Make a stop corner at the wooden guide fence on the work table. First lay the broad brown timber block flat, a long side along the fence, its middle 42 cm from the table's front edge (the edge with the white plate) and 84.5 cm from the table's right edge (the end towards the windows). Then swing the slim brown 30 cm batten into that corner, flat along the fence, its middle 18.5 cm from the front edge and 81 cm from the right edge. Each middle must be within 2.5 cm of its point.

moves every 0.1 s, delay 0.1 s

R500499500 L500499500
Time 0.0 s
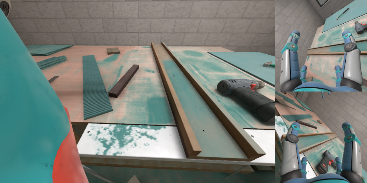C538 R576508263444510582583513554126t500427623i572500623m500572623r428500623e598518148 L492458351580533549554496416126t500573623i573500623m500427623r427500623e396488333

L499501501499500501500
L498512506496498503500
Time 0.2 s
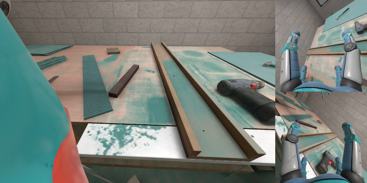C538 R576508263444510582583513554126t500427623i572500623m500572623r428500623e598518148 L492459351580534549554496416126t500573623i573500623m500427623r427500623e396488333

L494530514490495507500
L488551522483492513500e488501490
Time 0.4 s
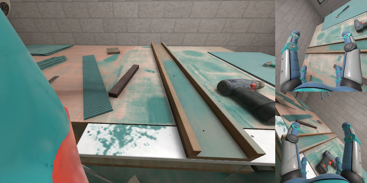C538 R576508263444510582583513554126t500427623i572500623m500572623r428500623e598518148 L491463353578538549556494417126t500573623i573500623m500427623r427500623e396488333

L480571525477489518500e484500487
L470587523473486521500e484501485
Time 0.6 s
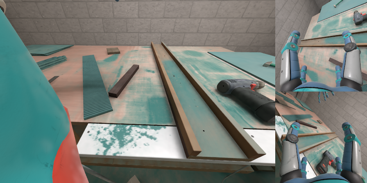C538 R576508263444510582583513554126t500427623i572500623m500572623r428500623e598518148 L488476358569554548562489422126t500573623i573500623m500427623r427500623e393489331

L457596516470484524500e482500483
L445597506470483526500e480499481
